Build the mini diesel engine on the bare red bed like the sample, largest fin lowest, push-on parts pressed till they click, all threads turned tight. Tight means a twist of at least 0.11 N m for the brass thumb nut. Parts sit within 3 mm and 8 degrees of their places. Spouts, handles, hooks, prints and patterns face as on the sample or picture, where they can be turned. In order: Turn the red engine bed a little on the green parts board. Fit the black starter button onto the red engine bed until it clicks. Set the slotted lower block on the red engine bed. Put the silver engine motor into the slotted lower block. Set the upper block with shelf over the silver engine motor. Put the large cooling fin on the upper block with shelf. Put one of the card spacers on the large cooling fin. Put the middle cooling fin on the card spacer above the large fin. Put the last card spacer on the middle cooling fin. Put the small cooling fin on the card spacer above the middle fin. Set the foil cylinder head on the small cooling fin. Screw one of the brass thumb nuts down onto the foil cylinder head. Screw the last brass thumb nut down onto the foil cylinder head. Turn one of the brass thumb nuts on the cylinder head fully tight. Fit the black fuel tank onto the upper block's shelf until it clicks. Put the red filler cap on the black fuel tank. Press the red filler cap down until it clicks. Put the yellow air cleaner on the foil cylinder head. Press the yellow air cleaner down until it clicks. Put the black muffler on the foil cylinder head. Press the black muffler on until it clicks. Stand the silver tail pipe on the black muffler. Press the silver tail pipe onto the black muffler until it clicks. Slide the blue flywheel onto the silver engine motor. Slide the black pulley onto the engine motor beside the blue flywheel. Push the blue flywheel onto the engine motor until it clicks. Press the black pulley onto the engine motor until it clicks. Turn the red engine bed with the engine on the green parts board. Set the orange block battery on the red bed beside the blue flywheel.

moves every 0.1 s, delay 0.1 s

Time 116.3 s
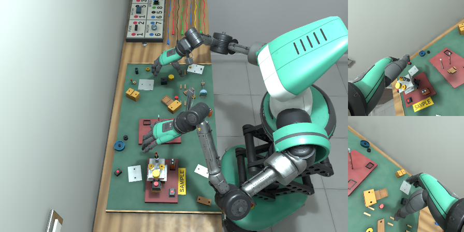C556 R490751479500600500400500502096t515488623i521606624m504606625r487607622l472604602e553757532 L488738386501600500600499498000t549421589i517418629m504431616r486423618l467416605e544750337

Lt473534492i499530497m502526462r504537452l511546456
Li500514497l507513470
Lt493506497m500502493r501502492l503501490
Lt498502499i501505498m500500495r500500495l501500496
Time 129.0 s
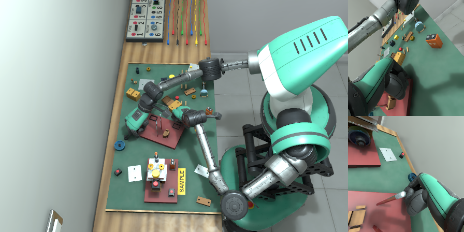C556 R458783422499600500425499434000t521544580i516555627m506543574r490540566l478539559e537759492 L506784433484599497522500403000t521456580i517446626m506457575r490460566l478461559e548765339

R503499507501502500500i502489497 L496499491499501500500i501512496
R502499507501504500500i502486496 L496499490499502501500i501513496
R502500507500505499500 L497499489500504501500i501513496
R502500507500506499500i502482495e501499508 L497499489500506501500i502513495
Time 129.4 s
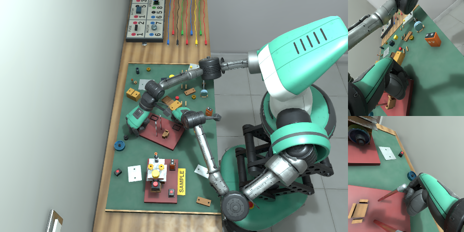C556 R459782424498600500423498437000t521544580i515559627m506543574r490540566l478539559e537759494 L506784432484599497519500402000t521456580i517449625m506457575r490460566l478461559e549765337

R502500508501507499500i503481494 L497498489499506501500i502514495
R502500508501507500500i503480494 L498498490499505501500i502512495
R503501506501506500500i504478493 L498498491499504501500i502510496
Ri504477492 L498498494500503500500
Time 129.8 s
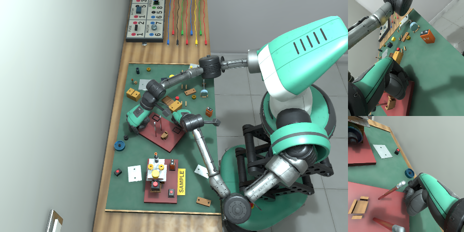C556 R459782426498600500417498444000t521544580i515558627m506543574r490540566l478539559e538759496 L506784429483599499511500401000t521456580i517453624m506457575r490460566l478461559e550765336

R503500503i504477492 L497498496i502510496
R502500503500500499500i502477491
Ri503476490 Li500508496
Ri505476490
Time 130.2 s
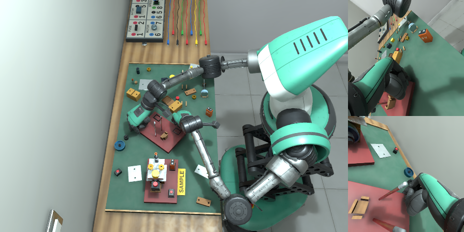C556 R459782426498600500416498445000t521544580i516553626m506543574r490540566l478539559e538759496 L506784428484599499508501400000t521456580i519456623m506457575r490460566l478461559e550765335

Li501508496
Ri505477490 Li501507497
Ri505477490
Li501504498
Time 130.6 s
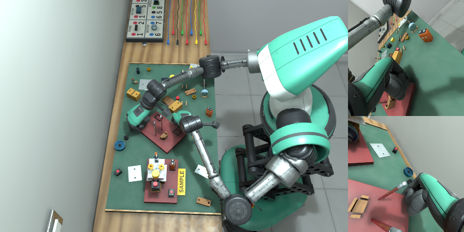C556 R458783427498600500416498445000t521544580i517548625m506543574r490540566l478539559e538759497 L506784428484599499508501400000t521457581i518458622m506457575r490460566l478461559e550764335

hold
R504499501
Ri504482491 Li500502499
Li499501499
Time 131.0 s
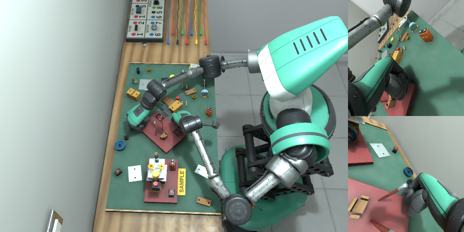C556 R459782427498600500416499445000t521543580i518544623m506543574r490540566l478539559e538759497 L506784428484599499509500400000t521457581i519458622m506457575r490460566l478461559e550764335

Ri504483491 Li499500500
hold
Ri503485492 Li499500500
Ri503487493 Li499499500
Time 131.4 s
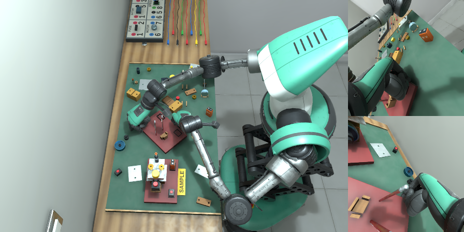C556 R459783427499600500416499445000t521543580i518541622m506543574r490540566l478539559e538759497 L506784428484599499509500400000t521457581i518457623m506457575r490460566l478461559e550764335

Ri503488494 Li499499500
Ri502490495 Li499499500
R501499501500501500500i502491495 L500500499499501501500i498495501
R501499502500502500500i502492496 L500500498499502501500
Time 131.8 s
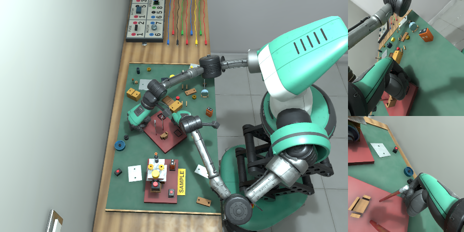C556 R459782427499600500416499445000t521543581i519540622m506543574r490540566l478539559e538759497 L506784428483599499509500400000t521457581i518456623m506457575r490460566l478461559e550764335

R501499503500504500500 L500500496500504500500i498495501
R502499504500505500500i501493497 L500499495500505500500i498497501
R502499505500507500500i501495498 L501499494500506500500i498497501
R502500506500507500500i501495498 L500500493500507500500i498497500
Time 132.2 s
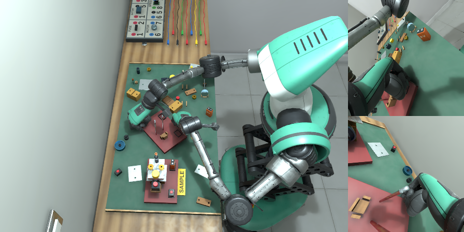C556 R459782428499600500413499451000t521543581i518542622m506543574r490540566l478539559e538760498 L506784426483598499503500400000t521456580i517452625m506457575r490460566l478461559e551764335

R502500506500507500500 L500500493500508500500
R502500506500507500500i501495498 L500500493500508500500i499500499
R502501506501508499500i500496498 L499500493500507500500
R502501507501508499500i499498499 L499500492500507500500
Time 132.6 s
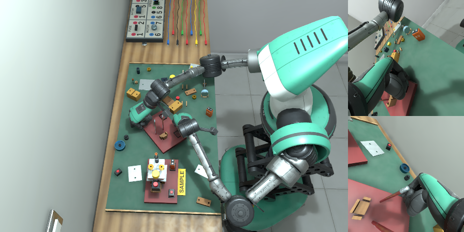C556 R460782430498600499408498460000t521543581i519543623m506543574r490540566l478539559e539761499 L506784424483599502492501400000t521456580i517450625m506457575r490460566l478461559e552764334

R502500507501507500500i499498499 L499500492499507500500
R503501507500506500500i499500500 L498500492499506500500
R501501505500504500500i500497499 L499500495499504500500
R498501502i500497499 L501500498i500504498
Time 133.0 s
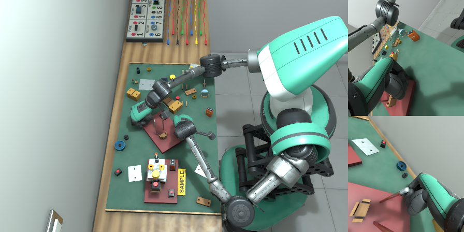C556 R461782432498600499405498469000t521544580i517548625m506543574r490540566l478539559e539761500 L506784422483599503482500402000t521456580i516446626m506457575r490460566l478461559e552764334

R495501499501502499500 L504500501500501500500i500505498
R494500497 L505500502500501500500i500504498
R495499497500503500500 L506499501500503500500
R495498497500504501500i499501500 L507499501500504500500
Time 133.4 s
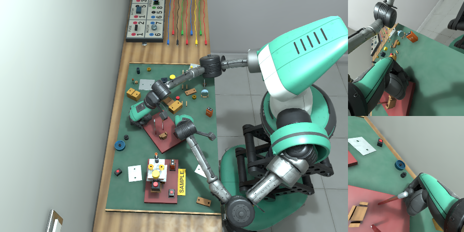C556 R459783431500600500404500471000t521544580i518545624m506543574r490540566l478539559e538760497 L508784422483599503481500402000t521456580i517453624m506457575r490460566l478461559e552764334

R495495499i500502501 L506495502500503500500i499499500
R497491499500501500500 L504491502i500499500
R499491499 L503491501
Ri500502501 Li500499500
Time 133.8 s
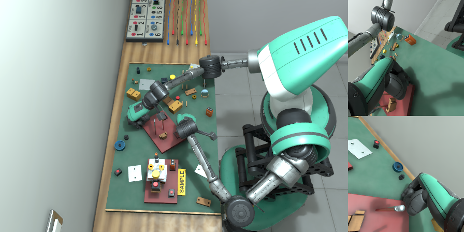C556 R457780431499600500403499474000t521544580i518546624m506543574r490540566l478539559e537758495 L510781423483599504477500403000t521456580i518454624m506457575r490460566l478461559e551764334

hold
Li500499500
hold
L500496500
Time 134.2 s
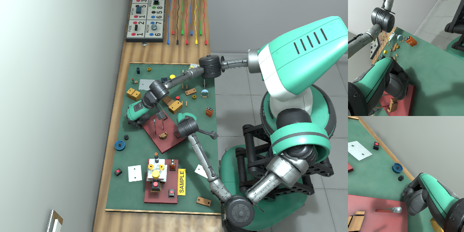C556 R457780431499600500403499474000t521544580i518548625m506543574r490540566l478539559e537758495 L510781423483599504477500403000t521456580i518455624m506457575r490460566l478461559e551764334

L500490500i500499500
L500488500
L500491501i499497501
L500497501e499496499
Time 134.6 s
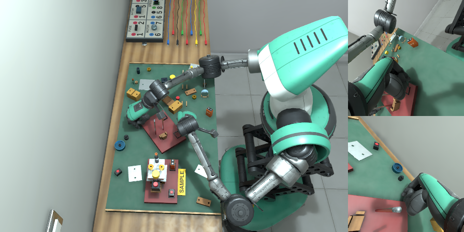C556 R457780431499600500403499474000t521544580i518548625m506543574r490540566l478539559e537758495 L510777423483599504477500403000t521456580i518455624m506457575r490460566l478461559e550762334

L500504500i500498501
L500506499i500498501
hold
hold
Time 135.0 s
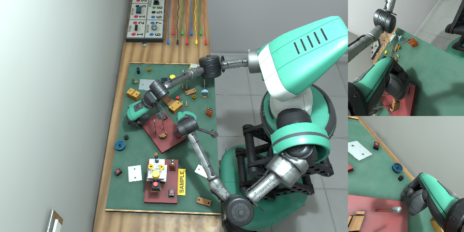C556 R457780431499600500403499474000t521544580i518548625m506543574r490540566l478539559e537758495 L510779423483599504477500403000t521456580i518453624m506457575r490460566l478461559e551762334

hold
Li499498501
Lt500499508i499487503m500500506
Lt498511532i500471504m499494525
Lt495537543i502454502m499469545
Lt495554532i506456497m500444542l501500500
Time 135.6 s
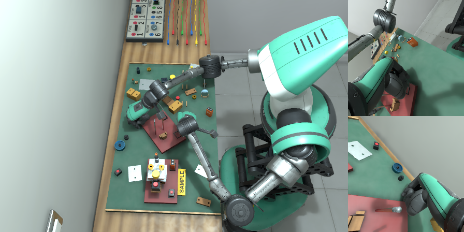C556 R457780431499600500403499474000t521544580i518548625m506543574r490540566l478539559e537758495 L510779423483599504477500403000t520459601i517433628m506455592r490460566l478461559e551762334

Lt496546512i506471496m501449524
Lt499524499i505486496m502466505
Lt500509498i502493498m501486500
Lt500503499
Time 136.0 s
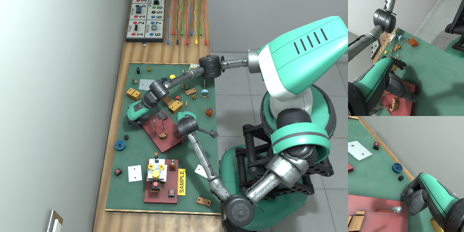C556 R457780431499600500403499474000t521544580i518548625m506543574r490540566l478539559e537758495 L510779423483599504477500403096t515510624i523395625m506398626r490460566l478461559e551762334

hold
R500497500 L501497500t500496501i500508501m500504499
R501491501 L500488500t500491501i500512501m500510499
R503483505500499500500 L499477499t500486502i500512501m500511500
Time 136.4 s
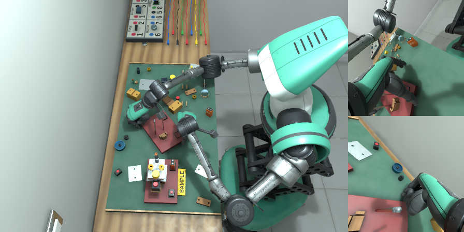C556 R457779431499600500403499474000t521544580i518548625m506543574r490540566l478539559e537758495 L510778423483599504477500403096t515510623i523399625m506397625r490460566l479461559e550761334

R510475515500496500500 L495464497t500488501i500512500m500513500
R517472526500493500500 L491456494500498499500i500512500m500512500
R523472537500489500500e508497539 L485455491500493499500i500511500m500512500
R526474541500487499500 L479461487499489498500t500498498i500511500m500512500
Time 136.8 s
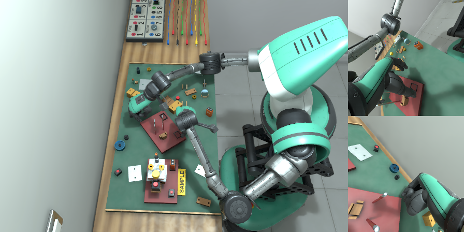C556 R462769438499600500405499468000t521544580i518548625m506543574r490540566l478539559e539756505 L507763421484599504479500402067t515496626i523415625m506413625r490460566l479461559e546755336

R525476540500488499500 L472468483499486497500t500493499i500512500m500512500
R521481533500490499500 L466475479500484497500t500490500i500512500m500512500
R515487524 L459483474500481497500t500489500i500506500m500505500
R510492516501497499500 L454490470500480497500t500489500i500504500m500505500
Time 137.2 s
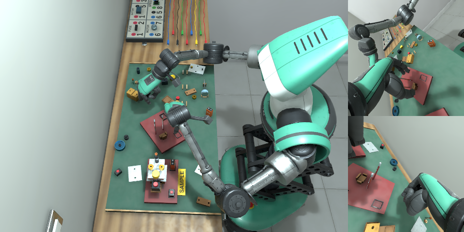C556 R471760453498600500411498454000t521544580i518548625m506543574r490540566l478539559e543756518 L495751414488599500500500400045t515489625i523429626m506428625r490460566l479461559e543748338

R505496508 L449497467500478497500t500489500i500501500e498487500
L446503466501477497500t500492499i500505499m500505499
L444509464501476497500t499500500i501500500m500501500
L443514464501476497500t500498500i500499500
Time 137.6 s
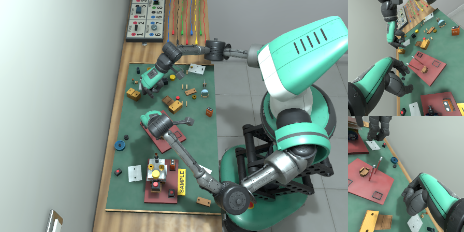C556 R473759456499600500412499452000t521544580i518548625m506543574r490540566l478539559e544756519 L474751400494600498531500405029t515477624i523433625m506432625r490460566l479461559e542743339

L444518465501476497500t501479495i499509498m500509497r500500498l500500499
L447522467501477497500t500499500i500499500m500499500r500500499
L452526470501479498500t500502501r500500501l500500501
L460531475501484499500r500500501
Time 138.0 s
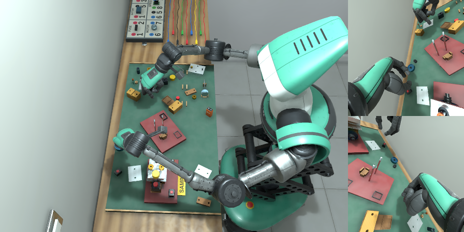C556 R473759456499600501412499452000t521544580i518548625m506543574r490540566l478539559e544756519 L452758386500600499560499420019t515469623i523435625m506435624r490460565l478461559e538740347

L471536481500490500500
L481537488t500501500l501500500
L490533494
L496523498
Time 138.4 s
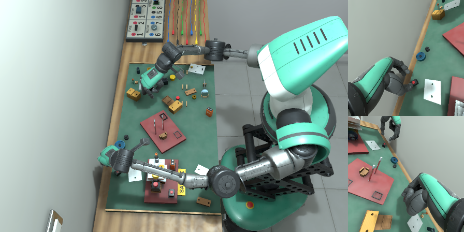C556 R473759456499600501412500452000t521544580i518548625m506543574r490540566l478539559e544756519 L441772379502600500569499428029t515475625i524431625m506431625r490460566l479461560e536742352

L499512500
hold
hold
hold
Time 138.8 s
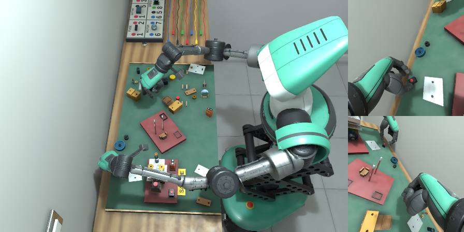C556 R473759456499600500412499452000t521544580i518548625m506543574r490540566l478539559e544756519 L441777379501600500569499428029t515475625i524431625m506431625r490460566l479461560e536744352

hold
L500507500500499500500
L500514499500498500500
L500518499500498500500
L500515500500498501500
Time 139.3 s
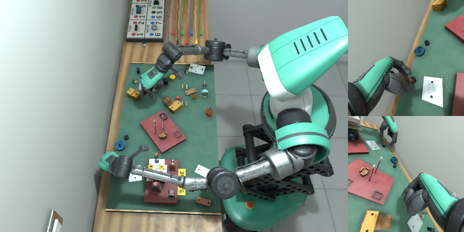C556 R473759456499600500412500452000t521544580i518548625m506543574r490540566l478539559e544756519 L441781379501600499570499429029t515475625i524431625m506431625r490460566l479461560e537747351

L500510500
hold
hold
hold
